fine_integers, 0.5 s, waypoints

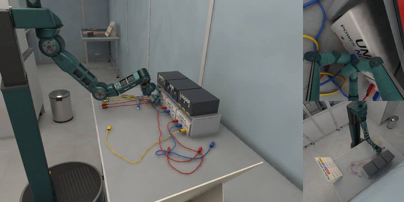R 648 -156 29, 66 -14 -74, 18 -93 33, 15, tips 0 -15 137, -13 -7 121, -15 9 136. Base. Camera -51 -1184 596, 48 77 -42, 86 -52 3
64808,-15600,2904,26779,4200,9826,1524,0,-1533,13664,-1264,-730,12125,-1544,891,13601,0,0,0

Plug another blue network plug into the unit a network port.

63874,-15393,2900,26712,4168,9915,148,0,-1386,13577,-348,-174,12968,-1211,723,13492,23,0,1
